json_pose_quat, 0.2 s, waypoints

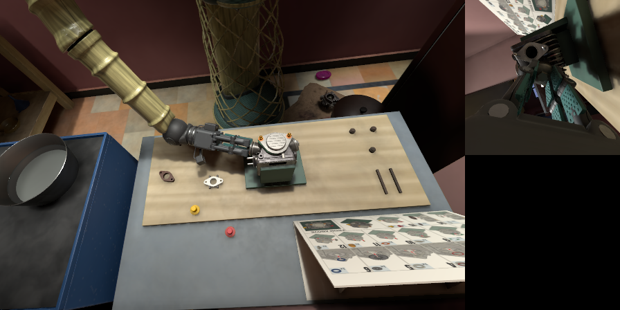R 759 -304 104, 62 78 0, -48 39 -78, 25. Camera 1079 -403 670, -48 9 -87, 36 93 -10
{"arm": {"position": [0.759, -0.304, 0.104], "rotation": [0.708, -0.554, 0.439, -0.001], "gripper": 0.025}}

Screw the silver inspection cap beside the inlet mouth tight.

{"arm": {"position": [0.758, -0.305, 0.103], "rotation": [0.646, -0.684, 0.176, -0.290]}}
